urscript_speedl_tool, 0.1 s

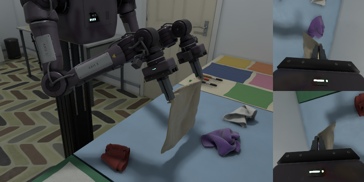R 120 350 667, 40 86 -31, -69 50 53, 4. L 270 352 863, 39 87 -31, 69 -50 -53, 4. Base. Camera 1425, 1 45 90, 100 -2 0

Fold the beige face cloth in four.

speedl(in_tool([0.000, 0.000, 0.000, 0.00, 0.00, 0.00]), a=5) # right
rq_move(255) # right
speedl(in_tool([0.000, 0.000, 0.000, 0.00, 0.00, 0.00]), a=5) # left
rq_move(255) # left
set_base([0.000, 0.000, 0.00])
